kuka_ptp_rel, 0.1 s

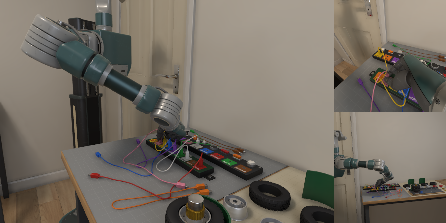R joints 88 47 -118 86 -28 62 122, 434 -106 41, -59 19 -78, 24 97 6, 0, tips 18 39 124, 16 57 126, 7 45 62, -10 43 56, -22 42 50. Torso joints 639. Base. Camera 810 -708 293, -50 84 -21, 86 52 3

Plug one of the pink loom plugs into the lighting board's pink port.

PTP_REL {A1 0.04, A2 -0.03, A3 0.13, A4 -0.02, A5 0.12, A6 0.04, A7 0.02}
